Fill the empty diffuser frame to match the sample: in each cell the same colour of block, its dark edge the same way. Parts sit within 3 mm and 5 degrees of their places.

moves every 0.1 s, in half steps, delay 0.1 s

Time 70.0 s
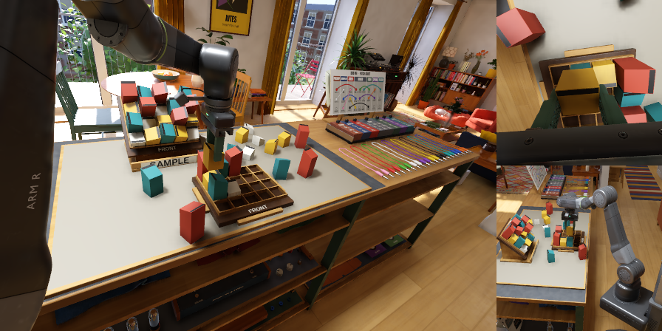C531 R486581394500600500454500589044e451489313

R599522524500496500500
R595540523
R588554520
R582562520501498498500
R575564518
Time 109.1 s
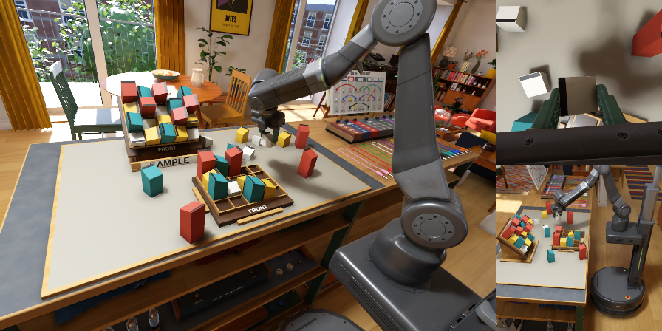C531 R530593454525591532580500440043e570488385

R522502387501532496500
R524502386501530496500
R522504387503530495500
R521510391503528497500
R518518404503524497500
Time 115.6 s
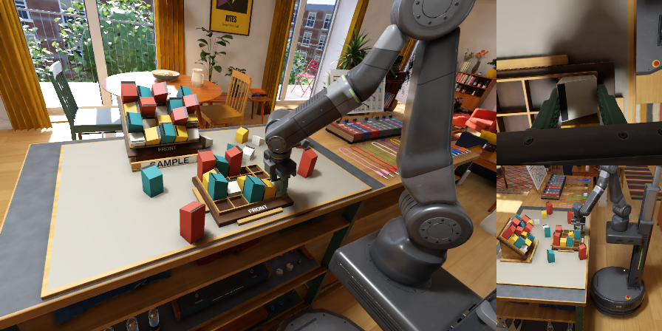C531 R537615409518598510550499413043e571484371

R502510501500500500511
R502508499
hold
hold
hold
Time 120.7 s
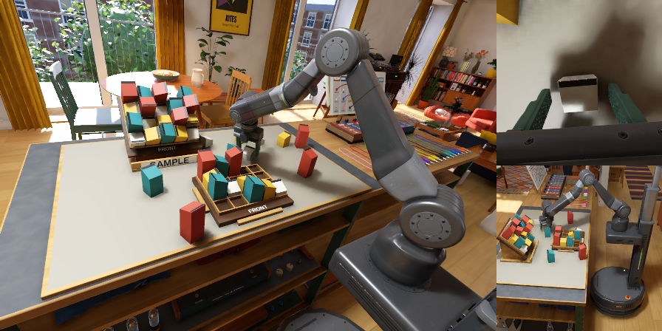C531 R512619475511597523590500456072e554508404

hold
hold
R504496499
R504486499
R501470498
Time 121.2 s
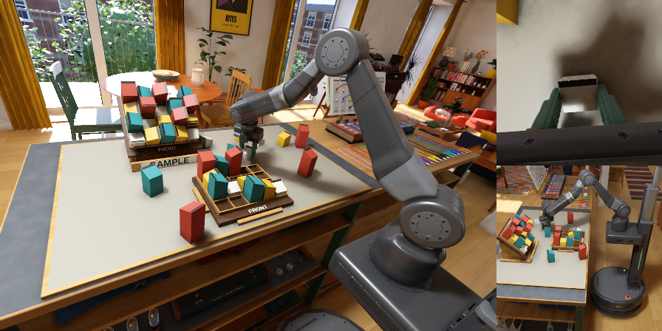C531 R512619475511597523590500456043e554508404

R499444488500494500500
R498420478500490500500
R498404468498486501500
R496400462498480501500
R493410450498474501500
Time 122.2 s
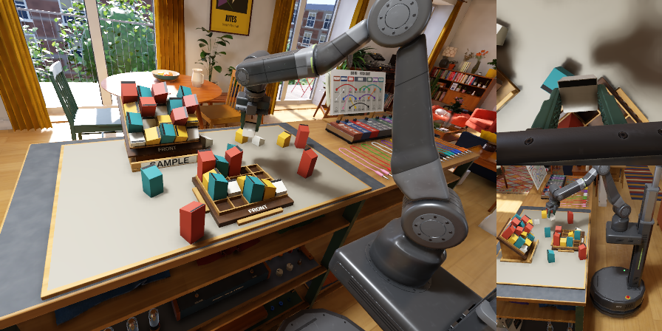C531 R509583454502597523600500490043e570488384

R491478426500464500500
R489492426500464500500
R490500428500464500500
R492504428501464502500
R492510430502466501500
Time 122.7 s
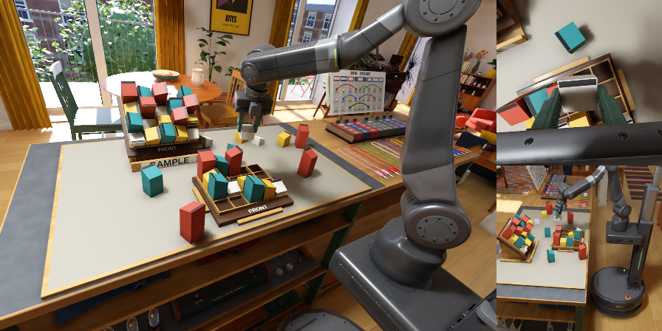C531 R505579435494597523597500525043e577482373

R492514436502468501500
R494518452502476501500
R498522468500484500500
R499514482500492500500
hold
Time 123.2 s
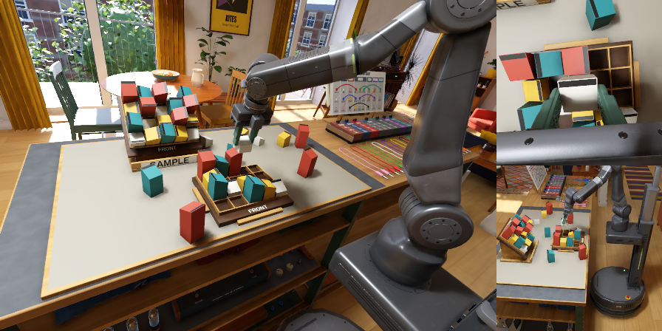C531 R503583420488597522588500548043e579480367

hold
hold
hold
R504516501500498500500
R504538501
R502560501
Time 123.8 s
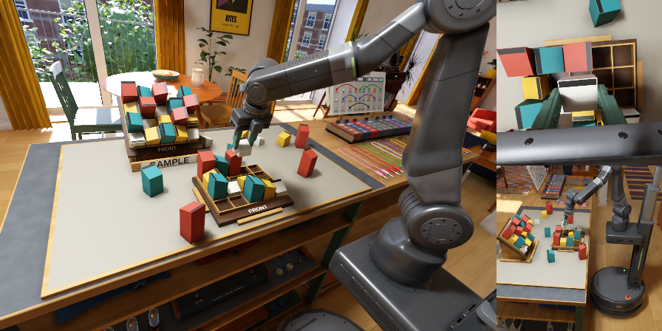C531 R503586419487597522587500550043e579480367

R502574501
R502580501
R502578499
R504562499
R504542499
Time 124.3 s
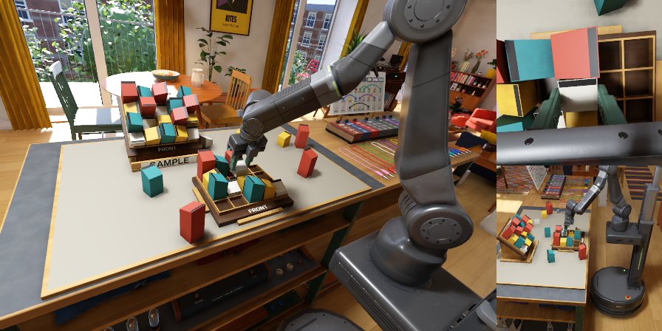C531 R503607419487597522587500550043e568486370

R504528499
R502522499
R502520499
R502522501
R502512501
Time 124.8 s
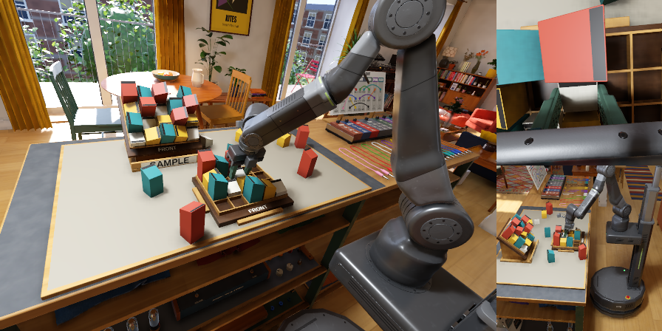C531 R503614419487597522587500550043e563489372

R502504501
hold
hold
R502498499
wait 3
R502500501500500500511
hold
hold
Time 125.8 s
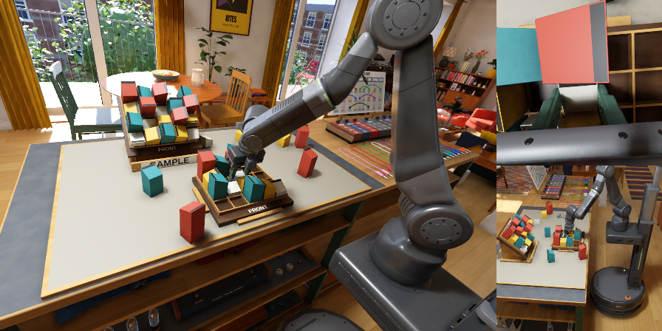C531 R503615419487597522587500550043e562489373

hold
hold
R502498499
R502494499
R502486499
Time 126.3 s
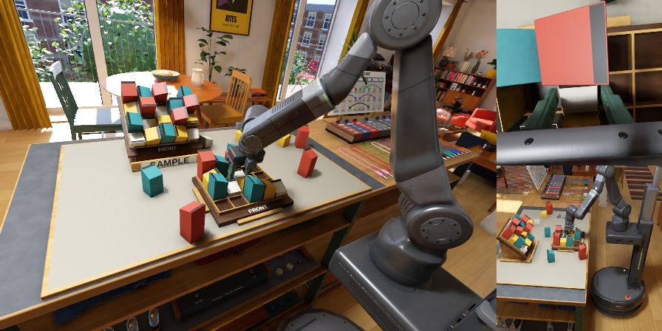C531 R503615419487597522587500550054e562489373

R502476499500500500518
R502466499
R502452501
R502432506
R496414509501498502500
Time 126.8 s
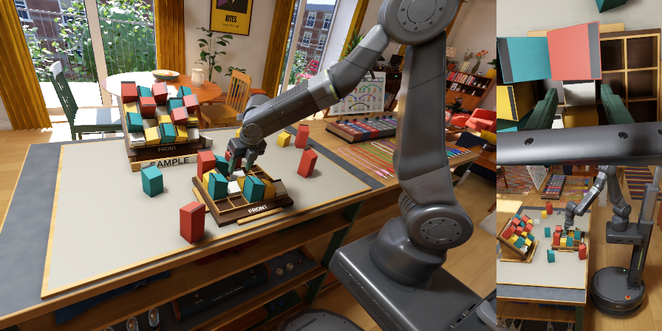C531 R503606420487597522587500550057e566487371

R495400514
R489406530502496501500
R477438562503492503500
R467472587503488505500
R465496602505486505500
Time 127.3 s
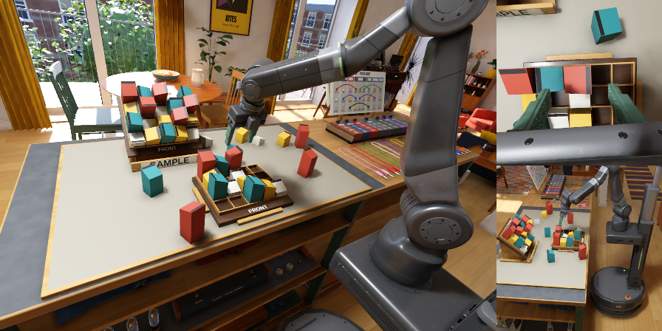C531 R499585430484596523584501554072e575482370

R467510604506486507500
R467520604506486507500
R468526601508488506500
R466528600508488506500
R463526596508486506500
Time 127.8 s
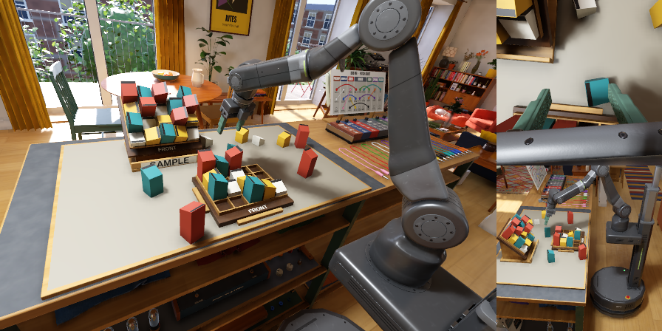C531 R489590458476594525576502564072e565491385

R459526595508486506500
R452528593508488506500
R445530589508488506500
R440532580508488506500
R439536568508490506500
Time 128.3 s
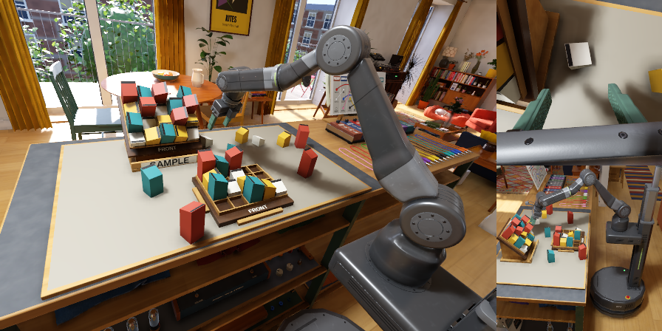C531 R476598483468591527568501574072e553507402

R445538551508490506500
R459536533
R475526517503496503500
R489512505
R498502501
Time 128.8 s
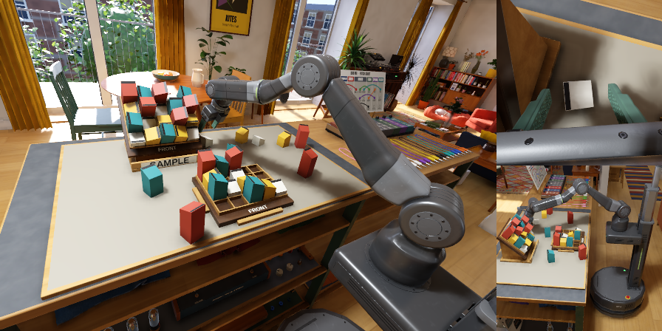C531 R464607494464589529563500578072e544524411

hold
hold
R501512496
R500528494500498500500
R501544496
R501550498
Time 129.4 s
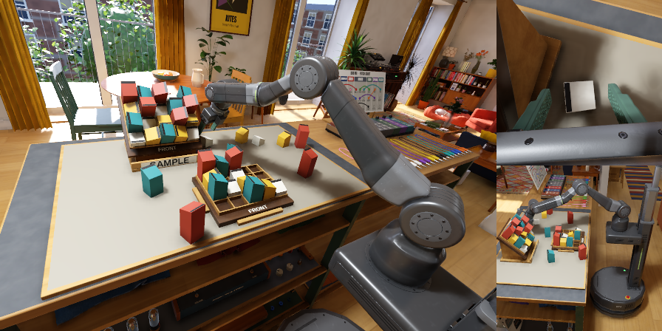C531 R464610493463589529562500578072e543525411

R504544499
R504526499502500501461
R504510499
R501500498500500500500
R502498499
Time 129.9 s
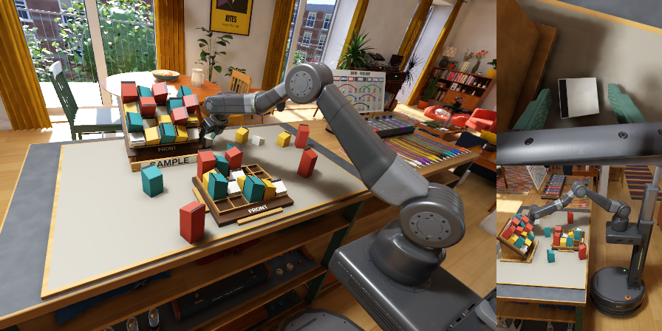C531 R464620493463588529562500578072e541529412

hold
hold
R504496499
R504486499
R505470497500498500500
R512446484499490498500
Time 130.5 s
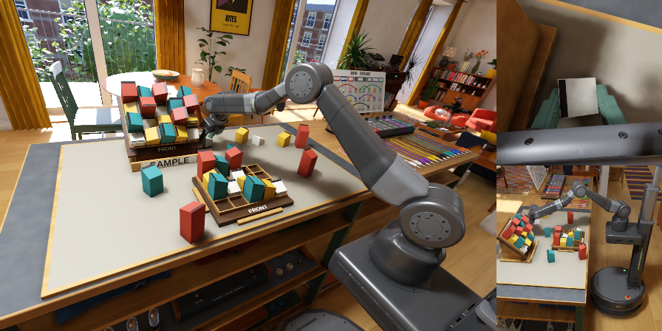C531 R464619493463588529562500578043e542529412

R525428469499482496500
R539418451498474494500
R546420438496466493500
R553422433496462493500
R554426430496458493500
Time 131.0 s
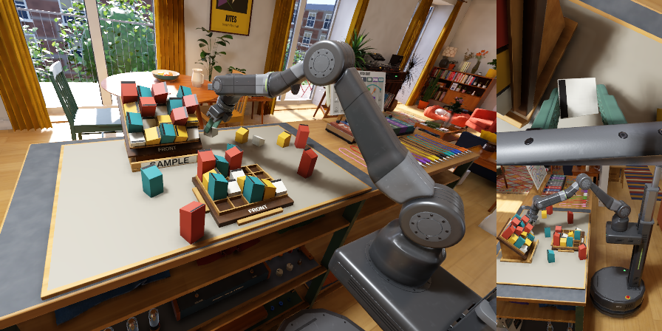C531 R471601483462590521546499589043e550513406

R558434423497456495500
R563446417497452497500
R567454414496450499500
R566458413496448499500
R568464410497448503500
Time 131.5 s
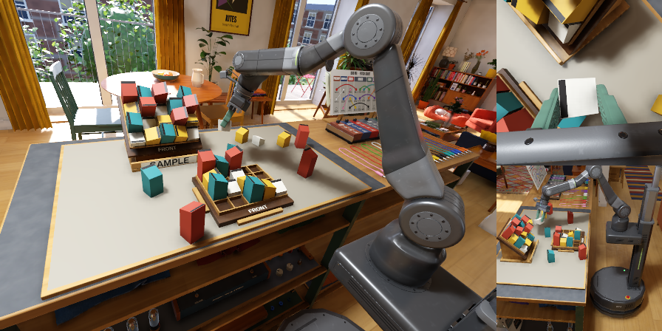C531 R486585463460592502505500600043e566495396

R568470410497448505500
R566488413498450507500
R560508420496454507500
R546522440498466507500
R531526461499478504500
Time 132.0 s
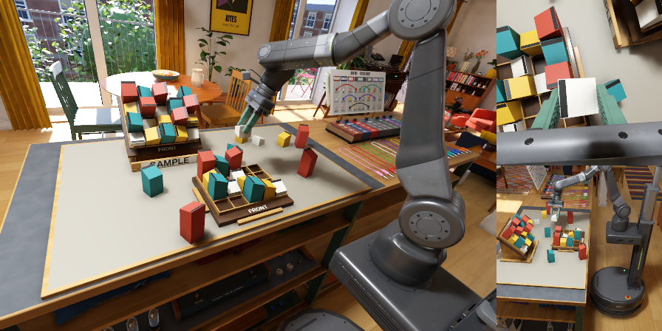C531 R503580439459589482460500592043e580484386

R515518479499488502500
hold
hold
R504498499
R504500499
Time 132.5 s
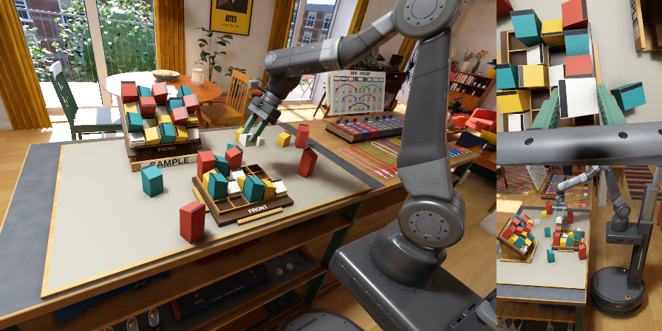C531 R507584434459588477451500587043e581484385

R502514499
R502534499499498498500
R502558499
R502574499
R502580499
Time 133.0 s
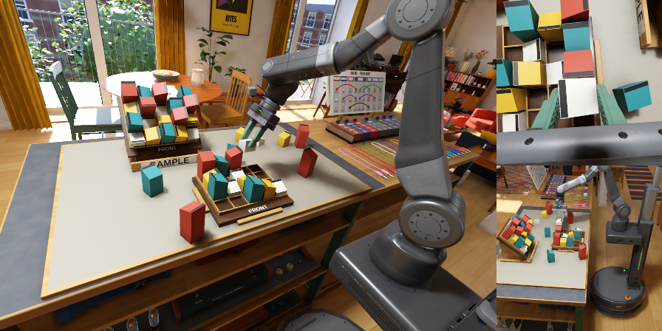C531 R507592435460588476450501587043e578486388

R502576499
R504560499
R504542499
R502528499
R501522498
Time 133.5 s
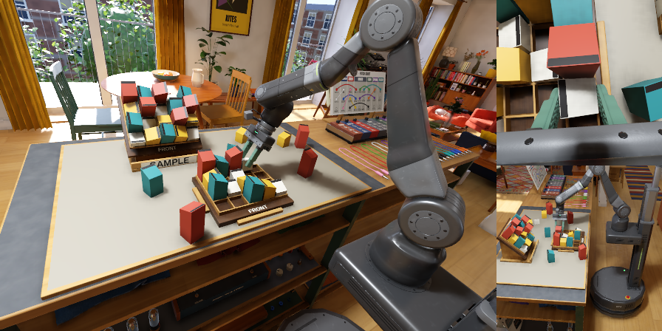C531 R507610435460588476450501587043e571492395

R501520498
R502520499
R504512499
hold
hold
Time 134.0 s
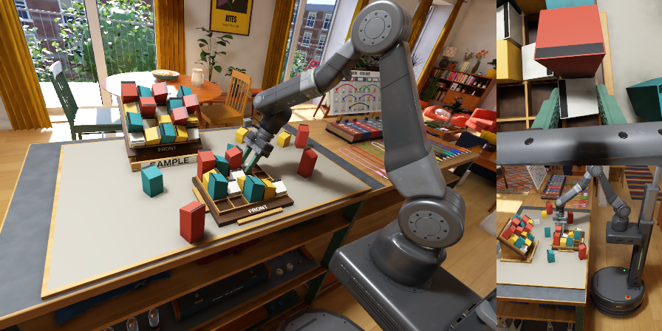C531 R507615435460588476450501587043e568494397

R501500498502500499511
hold
hold
hold
hold
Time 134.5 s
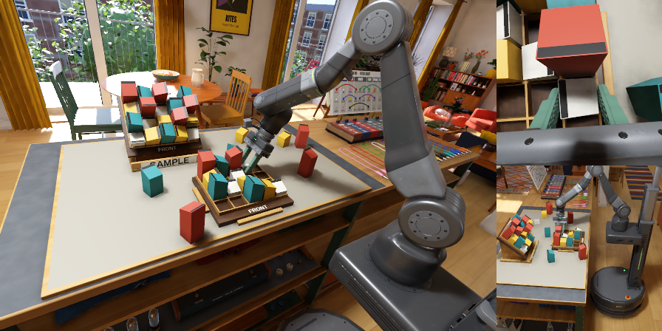C531 R507615435460589477450500587055e568494397

hold
R502496499
R502484499
R502470499500500500518
R502456499
R501446502
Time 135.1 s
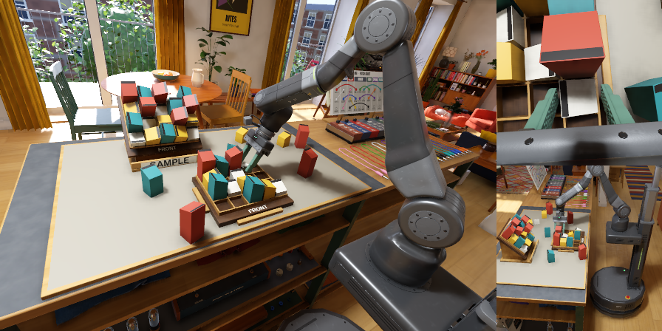C531 R507612435460589477450500587054e570493396

R495436514507496494500
R489430530513492486500
R484426541517488479500
R482432550521486476500
R481458553520484474500
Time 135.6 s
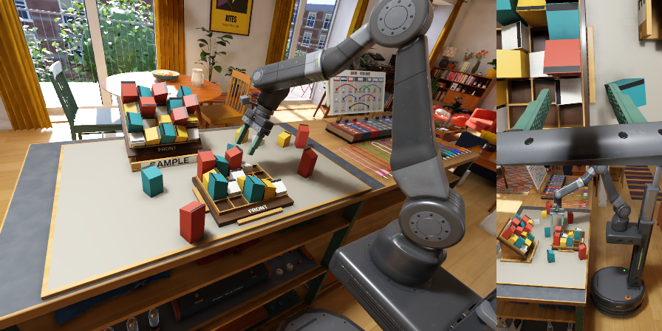C531 R505595441469594482446498584072e572489390

R481492553520484474500
R482518550518484475500
R484528543515486478500
R488530534512490482500
R492526525509492487500
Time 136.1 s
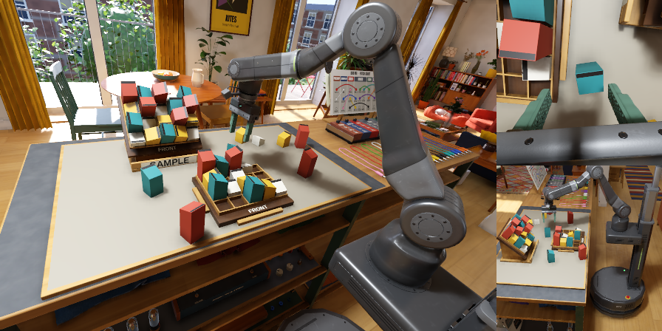C531 R499593454494600496434499575072e561497395

R497514513507496494500
hold
R504498499500500500500
hold
hold
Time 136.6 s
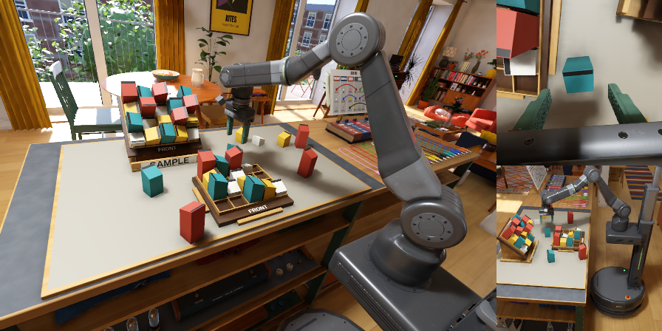C531 R498597458500600500431500572072e557501396

R501514498
R503532497
R503552497
R502560499
R502548499
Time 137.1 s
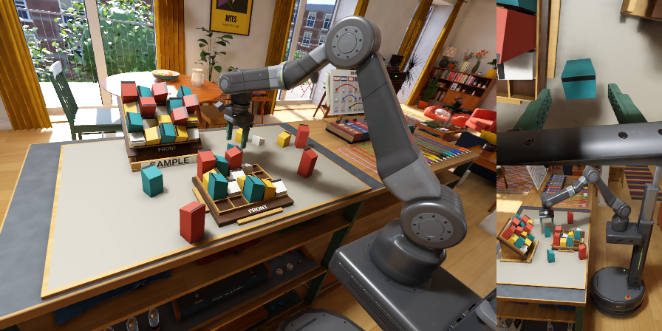C531 R498604458500600500431500572072e555503398

R504530499
R504512499
R502502499501498502500
hold
R502498499500500500461
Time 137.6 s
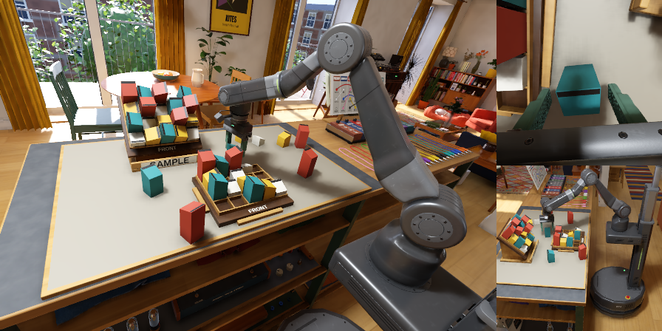C531 R498612458500600500430500572072e553506399

hold
hold
hold
hold
hold
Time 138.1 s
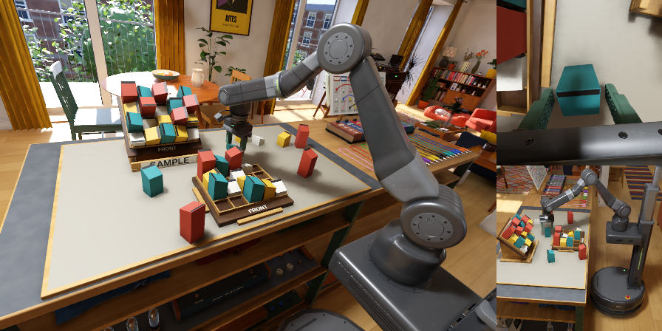C531 R498612458500600500430500572054e553506399

hold
hold
R504496499
R502484499
R503468497
R514444490501504502500
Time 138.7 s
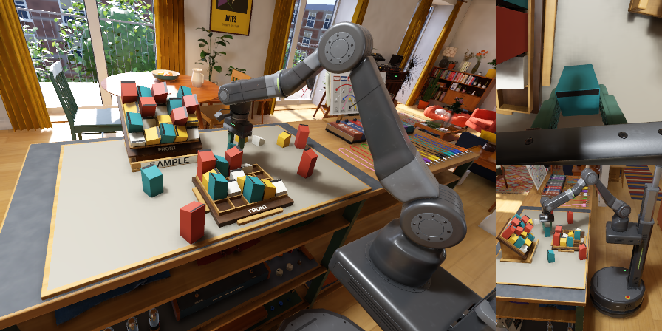C531 R498610458500600500430500572044e553505399

R528428480500508500500
R545420468500514500500
R557426456500520500500
R567450447500522500500
R569478447499522498500
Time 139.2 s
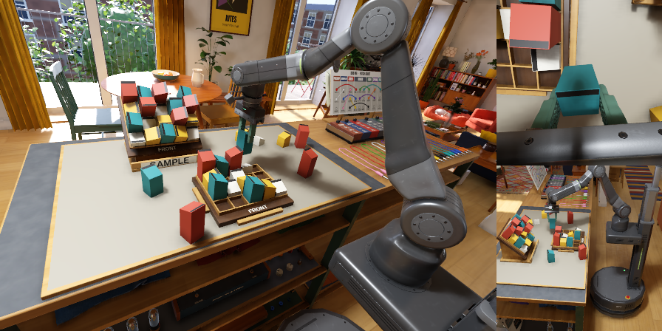C531 R508592450499600501440499580044e564493391

R557500456499520498500
R539510469498514501500
R523508484
R509502496500502500500
hold
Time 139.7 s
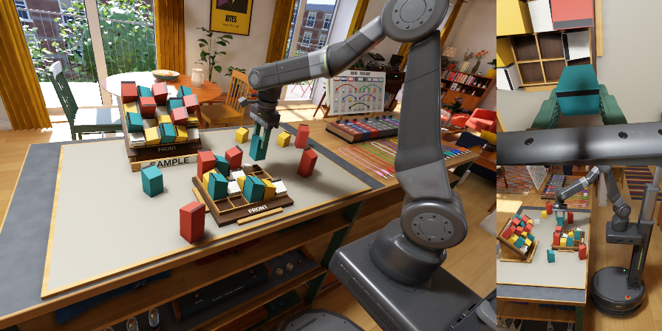C531 R519592441500600500450500587044e574486384

hold
R502508499
R502520499
R502532499
R502538499500500500500
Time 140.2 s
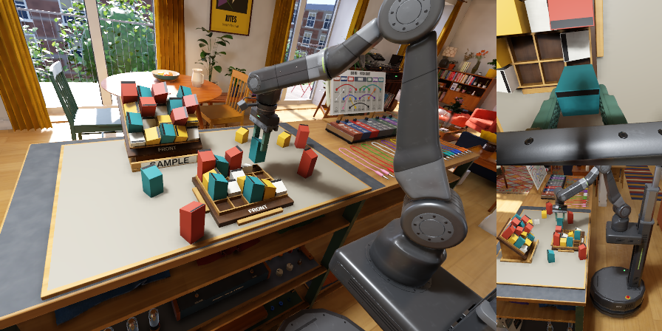C531 R519596441500600500451500587044e573487384

R502534499
R502526499
R502518499
R503516497
R503520497
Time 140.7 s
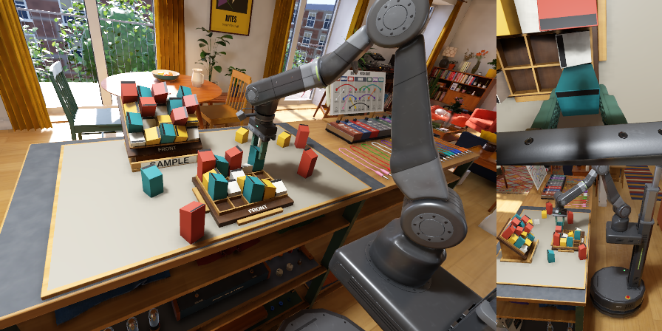C531 R519604442500600500451500587044e569489387

R502520499
R502512499
hold
hold
R502498499500500500510
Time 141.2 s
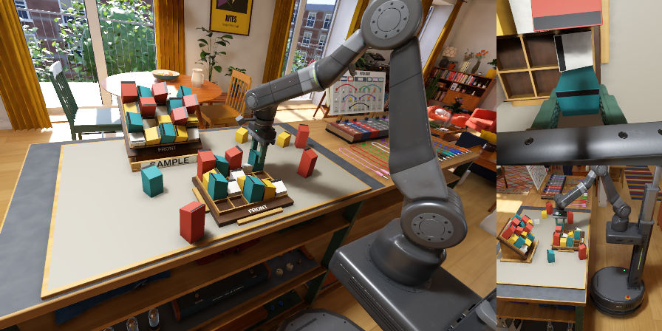C531 R519607441500600500451500587044e568490388

hold
hold
hold
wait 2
R501490498
R501474498
